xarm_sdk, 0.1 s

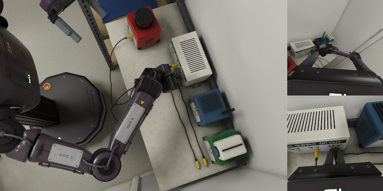R 676 -138 50, 66 2 -75, 3 -100 0, 11. L 403 -8 459, 48 -77 -42, -67 -63 39, 110. Camera 455 -348 1082, 5 17 -98, 96 -28 0
right.set_servo_cartesian([675.8, -138.3, 50.3, 179.9, -41.3, 1.8])
right.set_gripper_position(88)
left.set_servo_cartesian([402.9, -8.5, 458.6, 136.7, -55.0, -8.9])
left.set_gripper_position(850)

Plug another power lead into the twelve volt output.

right.set_servo_cartesian([674.0, -138.3, 50.5, 180.1, -40.7, 1.7])
right.set_gripper_position(204)
left.set_servo_cartesian([402.8, -8.5, 458.7, 136.7, -55.1, -8.9])
